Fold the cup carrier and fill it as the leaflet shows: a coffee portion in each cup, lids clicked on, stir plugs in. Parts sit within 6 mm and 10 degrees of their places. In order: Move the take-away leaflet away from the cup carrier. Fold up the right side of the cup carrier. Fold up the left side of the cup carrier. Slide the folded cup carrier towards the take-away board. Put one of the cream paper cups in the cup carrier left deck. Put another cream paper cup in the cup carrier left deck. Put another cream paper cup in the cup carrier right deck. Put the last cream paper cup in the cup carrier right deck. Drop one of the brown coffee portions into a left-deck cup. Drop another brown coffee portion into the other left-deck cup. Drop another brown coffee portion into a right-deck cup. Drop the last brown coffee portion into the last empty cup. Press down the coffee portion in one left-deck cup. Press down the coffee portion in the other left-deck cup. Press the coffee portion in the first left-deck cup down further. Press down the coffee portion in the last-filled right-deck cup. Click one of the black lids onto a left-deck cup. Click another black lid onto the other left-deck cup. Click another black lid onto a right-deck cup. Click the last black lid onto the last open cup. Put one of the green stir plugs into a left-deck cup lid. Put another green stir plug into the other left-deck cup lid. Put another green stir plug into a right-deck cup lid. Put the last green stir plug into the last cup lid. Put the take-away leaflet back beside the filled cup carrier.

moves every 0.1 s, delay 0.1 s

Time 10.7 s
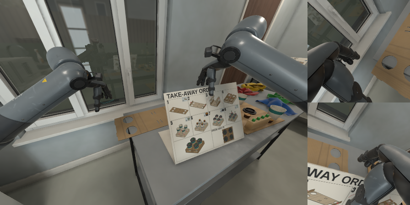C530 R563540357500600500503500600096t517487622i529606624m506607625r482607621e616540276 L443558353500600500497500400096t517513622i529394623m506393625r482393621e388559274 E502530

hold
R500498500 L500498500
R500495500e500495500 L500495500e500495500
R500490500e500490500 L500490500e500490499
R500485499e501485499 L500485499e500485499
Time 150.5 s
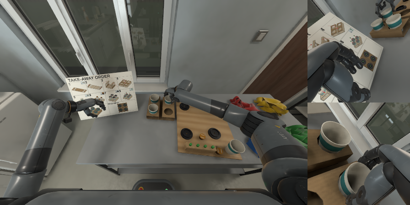C549 R534642385500600500454500589056t517510624i527584625m506583625r487541562e597577292 L419626343521597513440524423044t517483624i526423624m506423624r485423621e403605234 E500549

Rt500499500i500502500m500502500
Rt500498500i500503500m500503500
Rt500497500i500503500m500503500
Rt500493500i501506500m500507500r500500501
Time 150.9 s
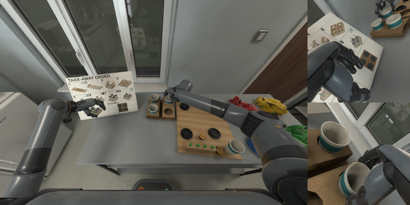C549 R534642385500600500454500589061t516508624i527586625m506585625r487541562e597577292 L419626343521597513440524423044t517483624i526423624m506423624r485423621e403605234 E500549

R500497500t500489500i501511500m500512500r500499503
R501486499t500489500i501510500m500512500r500499503
R504475495500501500500r500499503
R516478482500505500500r500500502e525488487
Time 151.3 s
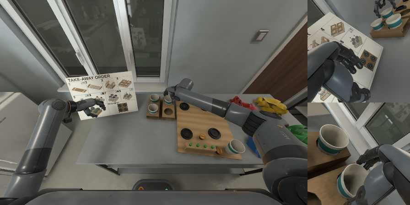C549 R534638385500600501454499589084t516496624i528598625m506598625r487540565e598576291 L419626343521597513440524423044t517483624i526423624m506423624r485423621e403605234 E500549

R529487468499510500500
R536494461499512500500
R538496460500512500500
R537497461499511500500
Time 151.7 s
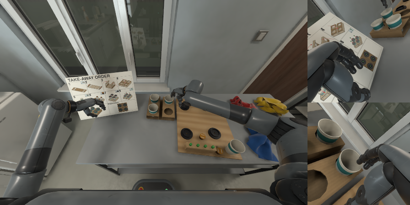C549 R548631370500600501470499595087t516495624i528599625m506599625r487540567e615571277 L419625343521597513440524423044t517483624i526423624m506423624r485423621e403605234 E500549

R536497461499511500500
R536497461499512500500
R536498460499512500500
R537497460499512500500
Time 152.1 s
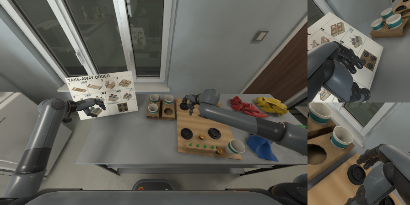C549 R565630352500600501487499599087t516495624i528599625m506599625r487540567e626564260 L419625343522597513440524423044t517483624i526423624m506423624r485423621e403605234 E500549

R537497460499512500500
R537497461499512500500
R537497461499512500500
R537497461499512500500
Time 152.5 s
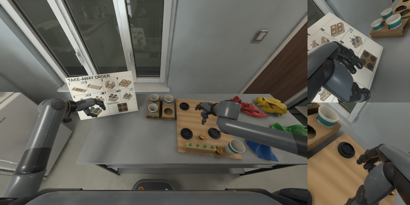C549 R579629337500600501503499600087t516495624i528599625m506599625r487540567e631551247 L419625343521597513440524423044t517483624i526423624m506423624r485423621e403605234 E500549

R536497461500512500500
R536497461500512500500
R535497461499512500500e478439493
R536497461499512501500
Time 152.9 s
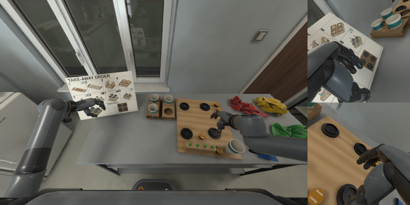C549 R597627318500600501523499597087t516495624i528599625m506599625r487540567e625517238 L419626343521597513440524423044t517483624i526423624m506423624r485423621e403605234 E500549

R537496462499512501500
R537497461499512500500
R535499463499512500500
R525508473499508500500
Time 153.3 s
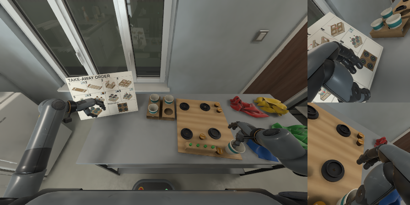C549 R613626301500600500540500592087t516495624i528599625m506599625r487540567e617504231 L419626343521597513440524423044t517483624i526423624m506423624r485423621e403605234 E500549

R514515486500504500500
R507512495500502500500
R502505499
hold
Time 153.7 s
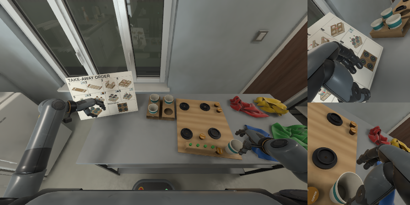C549 R616630297500600500544500590087t516495624i528599625m506599625r487540567e619507230 L419626343521597513440524423044t517483624i526423624m506423624r485423621e403605234 E500549

hold
hold
hold
R502510499t500505500i499494500m500495500
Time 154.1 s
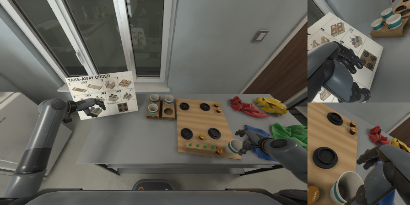C549 R616630297500600500544500590087t516495624i528599625m506599625r487540567e619507231 L419626343521597513440524423044t517483624i526423624m506423624r485423621e403605234 E500549

R502520498t500511500i499489500m500490500
R501524498500501500500t500511500i499488500m500489500
R501521499t500510500i499490500m500488500
R500512500t500504500i500495500m500495500
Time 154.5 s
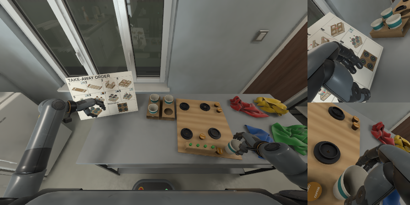C549 R617640297500600500544500590063t516506624i527585625m506587625r487540567e624515233 L419626343521597513440524423044t517483624i526423624m506423624r485423621e403605234 E500549

Rt500499500i500500499m500499500
R499500500t501505500i500498500m500499499r500500499
Rt501511500i500495500m500496499r500500497
Rt501516499i499492500m500494499
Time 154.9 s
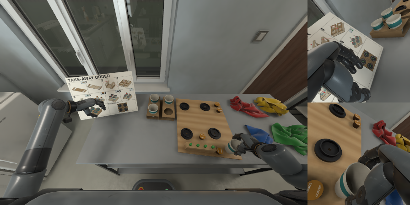C549 R617641297500600500544500590059t517509624i527585625m506584624r487540565e625516233 L419626343521597513440524423044t517483624i526423624m506423624r485423621e403605234 E500549

Rt501513499r500500497
Rt501515499i499489500m500492499r500500497
Rt501513499r500500497
R500497500t500509500i499493500m500495500r500500497
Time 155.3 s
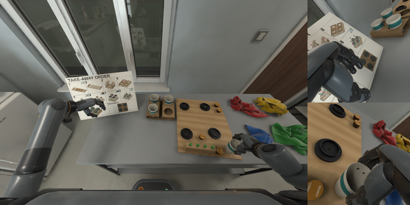C549 R617641297500600500544500590055t517511624i527583625m506582624r487540562e625516233 L419626343521597513440524423044t517483624i526423624m506423624r485423621e403605234 E500549

R498486502500499500500t500506500i500495500m500497500r500500497
R495475506500498500500t501504500i500497500m500499500
R484475518500494500500t501503500i500498500r500501499
R473482531500489500500t501502500m500500499r500501501
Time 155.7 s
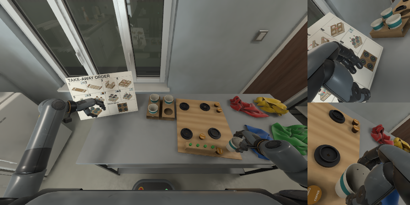C549 R613632301500600500540500592055t517510624i527582625m506582625r487541558e621510232 L419626343521597514440524423044t517483624i526423624m506423624r485423621e403605234 E500549

R467490537499486500500t500501500r500501502
R466495539500486500500i500499500r500500503
R464496538500486500500t500503500i500498500m500500501
R462495535500486500500t500506500i500497500m500499501r500500501
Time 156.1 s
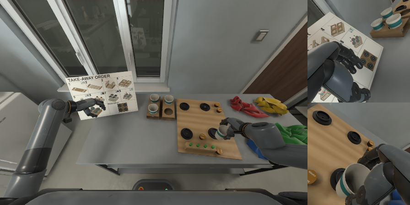C549 R600629315500600500523500597056t516509624i527582625m506582624r487541561e624515235 L419626343521597513440524423044t517483624i526423624m506423624r485423621e403605234 E500549

R458495532501486500500t500508499i500496499m500497500r500500499
R457495532501486500500r500500497
R457496530501486500500t501506500
R456496529501486500500t501504500i500497500m500499500r500501499
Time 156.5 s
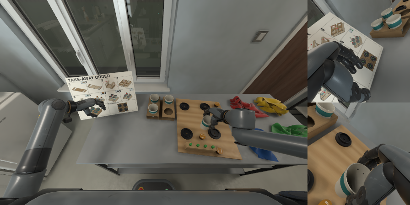C549 R582627330499600499502501600055t516511623i527582624m506582625r487541559e631533241 L419626343521597514440524423044t517483624i526423624m506423624r485423621e403605234 E500549

R455496528500486499500t501503500r500500501
R455496527500486499500t500502500i500498500r500500502
R455496527501486500500r500499503
R455496528501486500500t500502500m500500499
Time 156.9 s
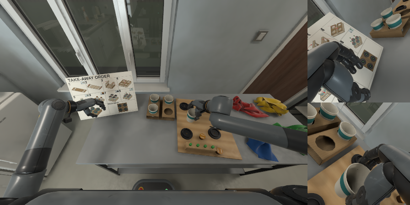C549 R562625342500600499480501598056t516510624i527582624m506582625r487541560e630554253 L419626343521597513440524423044t517483624i526423624m506423624r485423621e403605234 E500549

R456496528501486500500t500502500m500501500r500499502
R456496527500486500500r500500502
R456496527500486500500t500503500m500499500
R458497526501487501500t501505500i500497500m500498500r500501500e475509535
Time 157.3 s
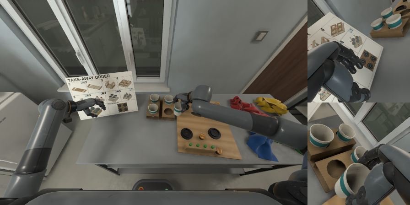C549 R540624355501600499457501590057t516509624i527582624m506583625r487541563e618568274 L419626343521597513440524423044t517483624i526423624m506423624r485423621e403605234 E500549

R470506518501491501500r500500498
R485514509501495500500r500500498
R495512503
Rt500504500 L501499499
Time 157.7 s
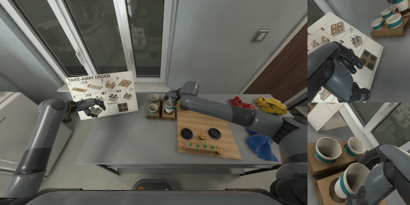C549 R531628361501600500448501586056t516510624i527582624m506582625r487541562e612571281 L419626343521597513440524423044t517483624i526423624m506423624r485423621e403605234 E500549

hold
hold
R501511501
R501521501t500503500
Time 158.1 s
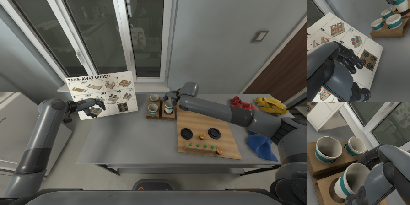C549 R531628361501600500449500586056t516509624i527582624m506582625r487541562e612571281 L419626343521597513440524423044t517483624i526423624m506423624r485423621e403605234 E500549

R501526500m500499500r500500501
R500524500
R500520499
R500514500
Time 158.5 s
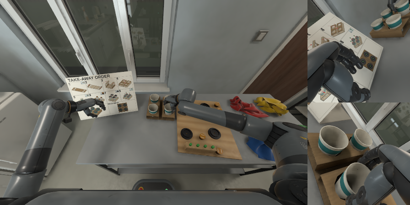C549 R531639361501600500449500586056t516509624i527582624m506582625r487541562e610576280 L419626343521597513440524423044t517483624i526423624m506423624r485423621e403605234 E500549

R500508499t501503500i500498500
Rt501502500
R500500500i500499500r500500501
hold
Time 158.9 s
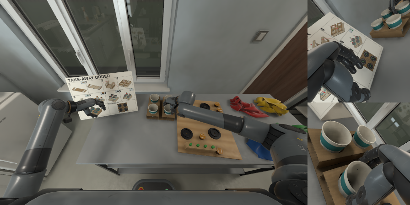C549 R531642361501600500449500586055t517510624i527582625m506582625r487541563e609578280 L419626343521597513440524423044t517483624i526423624m506423624r485423621e403605234 E500549

Rt500501500
R500499500i500499500
R500498500t500499500i500501500m500501500r500500499
Rt500499500m500502500
Rt500498500i500502500m500503500
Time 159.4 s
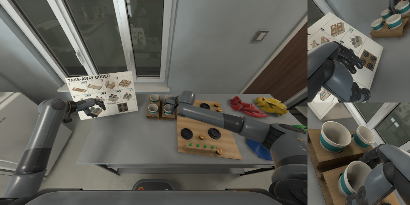C549 R531642361501600500449500586057t516509624i527583625m506582625r487541563e609578280 L419626343521597513440524423044t517483624i526423624m506423624r485423621e403605234 E500549

Rt500497500i500503500m500503500
Rt500494500i501506500m500507500r500500501
Rt500490500i501511500m500511500r500500502
R500499500m500510500r500499503
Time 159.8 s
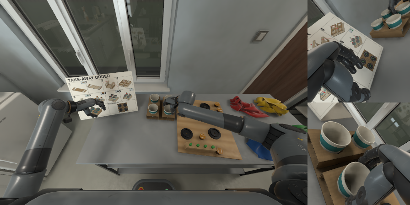C549 R531642361501600500449500586067t516504624i527588625m506588625r487541563e609578280 L419626343521597513440524423044t517483624i526423624m506423624r485423621e403605234 E500549

R500492500r500499503
R500484500
R500481500
R500483499
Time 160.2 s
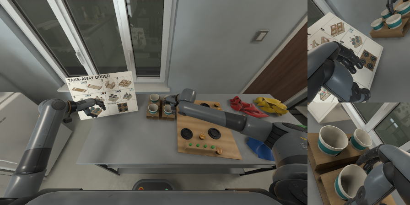C549 R531637361501600500449500586082t516497624i528595625m506596625r487540566e610577280 L419626343521597513440524423044t517483624i526423624m506423624r485423621e403605234 E500549

R500490500
hold
hold
hold
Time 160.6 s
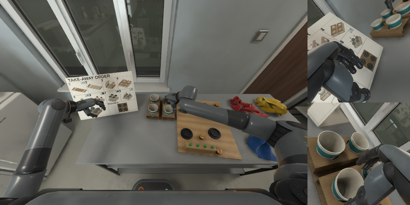C549 R531634361501600500449500586082t516497624i528595625m506596625r487540566e611575280 L419626343521597513440524423044t517483624i526423624m506423624r485423621e403605234 E500549

R504490496t501506500i499494500m500495500
R510481491500502500500t501511500i499488500m500489500
R521488481500504501500t500504500i500498500m500498500e520485482
R531501471500506500500t500514500i500494500m500493499r500501498
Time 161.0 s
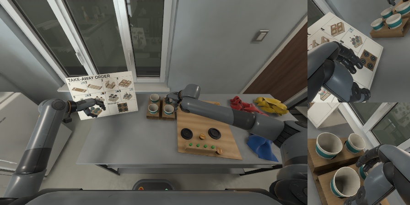C549 R534629358500600500450500587066t517505624i527587625m506589625r487540566e613572279 L419626343521597513440524423044t517483624i526423624m506423624r485423621e403605234 E500549

R535507467500507500500t500503500i500497500m500496500r500500501
R535508467499507500500t500503500m500495500r500500501
R535508468499507500500t500508499i500495500m500495500r500500501
R535508469500507500500t500499500i500499500m500499500
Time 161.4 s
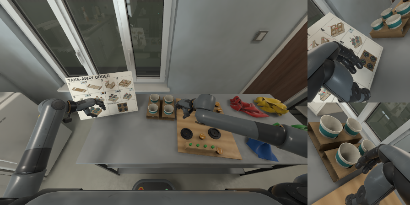C549 R549631344500600500460500592057t517510624i527584625m506584624r487540567e624566264 L419625343521597513440524423044t517483624i526423624m506423624r485423621e403605234 E500549

R535509468499506500500t500498500
R535509467499506500500
R535508468500507500500i500501500
R535509468500507500500
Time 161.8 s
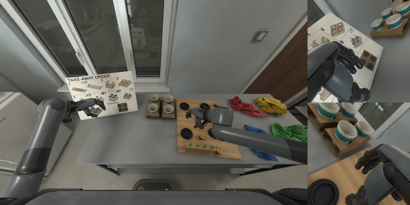C549 R567635329500600500471500596057t517510624i527583625m506584624r487540566e631551245 L419625343521597513440524423044t517483624i526423624m506423624r485423621e403605234 E500549

R535510469500507500500
R532511471499506500500
R521516479499504500500
R511518490
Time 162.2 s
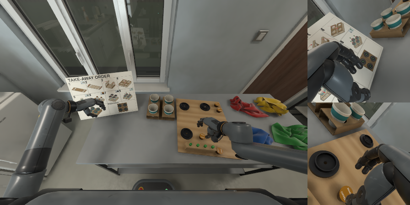C549 R579639317500600500478500598057t517510624i527584625m506584624r487540566e632540238 L419625343521597513440524423044t517483624i526423624m506423624r485423621e403605234 E500549

R504512497
hold
R500501500500501500500
hold
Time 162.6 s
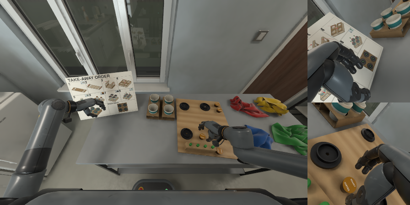C549 R581644316500600500480500598057t517510624i527584625m506584624r487540566e632542236 L419625343521597513440524423044t517483624i526423624m506423624r485423621e403605234 E500549

hold
R499506499t500503500i500497500m500497500
R498513499t500508500i499492500m500492500
R499515500t500512500i499488500m500488500
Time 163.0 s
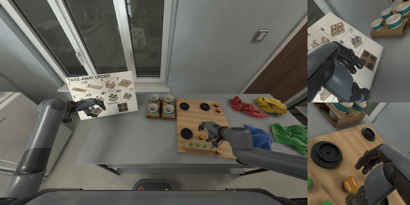C549 R581647315500600500480500598051t517513624i527580625m506580625r487540566e632546236 L419625343521597513440524423044t517483624i526423624m506423624r485423621e403605234 E500549

R500512500t500511500i499488500m500488500
R499507500t500501500i500499500m500499500
Rt500506499i500497499m500497499r500500499
Rt500503500i500497500m500498500r500500501
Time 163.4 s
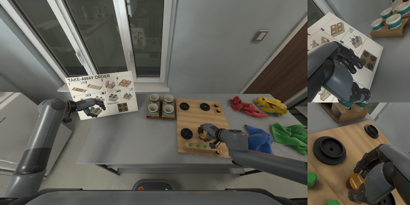C549 R580650316500600500480500598034t517521624i526572625m506572624r487540566e632550235 L419625343521597513440524423044t517483624i526423624m506423624r485423621e403605234 E500549

Rt500504500r500500501
Rt500504499i500498500m500499500r500500499
Rt501510498i500496499m500497499r500500497
Rt501512497i500495498m500495498
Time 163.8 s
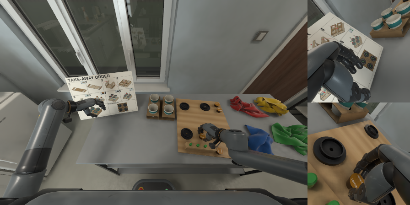C549 R580650316500600500480500598030t517523623i526570625m506570625r487540566e632550235 L419625343521597513440524423044t517483624i526423624m506423624r485423621e403605234 E500549

Rr500500497
R500498500t501512497i499493498m500493498r500500497
R500486500t501513497i499492499r500500497
R500473500t501514497i499491499m500492498r500500497
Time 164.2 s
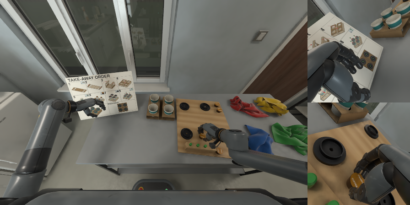C549 R580649315500600500480500598028t517525623i526570624m506569624r487540562e632550235 L419625343521597513440524423044t517483624i526423624m506423624r485423621e403605234 E500549

R496461503500499500500m500493498r500500497
R491456508t501513497i499492498
R482461518500497499500t501512498i500494499m500495499r500501498
R474470527500495499500t501510498i500495499m500496499r500501498
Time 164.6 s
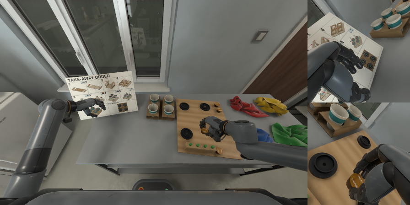C549 R578632318500600501479500598028t516524623i526569625m506569624r487540559e630533238 L419625343521597514440524423044t517483624i526423624m506423624r485423621e403605234 E500549

R469483531500494500500t501509498i500496499e504542516
R466493534500494500500t501507499m500497499r500501499e502554526
R463498536500494500500t501506499i500497499e496556533
R462499535500493500500r500501500
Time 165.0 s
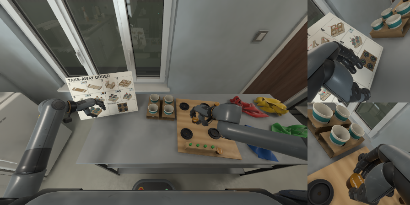C549 R563626332500600500470500595029t517524623i526570625m506569625r487542557e631548245 L419626343521597514440524423044t517483624i526423624m506423624r485423621e403606234 E500549

R462499535500493500500t501506499r500500501
R462498535500494500500t501507499
R463498535501494500500t501508498i500496499
R464499535501494500500r500501499
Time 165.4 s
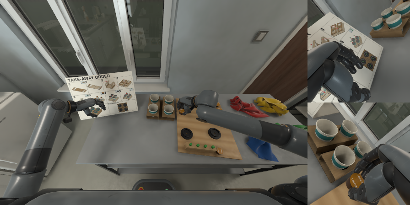C549 R546625348500600499461501592029t517524624i526570624m506569624r487542558e625566263 L419626343521597513440524423044t517483624i526423624m506423624r485423621e403605234 E500549

R464499535501494500500
R464499535501494500500t501510498i500495499m500496498
R464499536501494500500t501512498i500494499m500495498
R464499536500494501500i500493499
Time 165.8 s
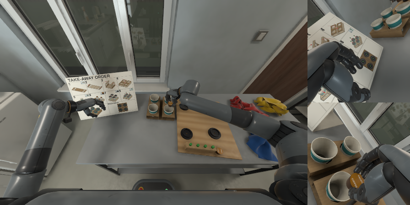C549 R528625365501600499451501587028t517524623i526570624m506569624r486543557e607575284 L419626343521597513440524423044t517483624i526423624m506423624r485423621e403605234 E500549

R464499536501494501500t501513498m500494499
R464499536501494500500t501512498
R465499535501494500500t501511498i500494499m500495499
R467501533501494501500t500508498i500495499m500496499
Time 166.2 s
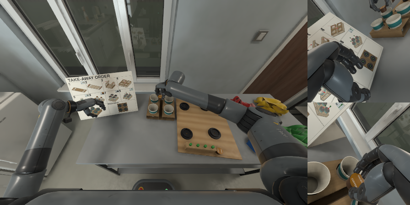C549 R513625379501600499443502582028t517524624i526569625m506569625r486543557e594575295 L419626343521597513440524423044t517483624i526423624m506423624r485423621e403605234 E500549

R477509524501496501500t500506499i500497499m500497499
R489516513t500504499m500498499r500499501e482501506
R498512505t500504499i500498499m500499499r500499502
R502504501i500498500r500499503
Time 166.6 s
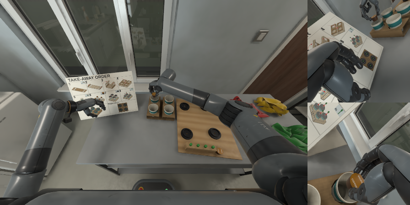C549 R505629387501600499439501579029t517523624i526570624m506569624r486542557e580574302 L419626343521597513440524423044t517483624i526423624m506423624r485423621e403605234 E500549

R503501500501500500500t501507499i500497500m500497500
Rt501511498i500495499m500495499r500500499
R500500500t501512498i500494499
R500501500t501509498i500495499r500501498
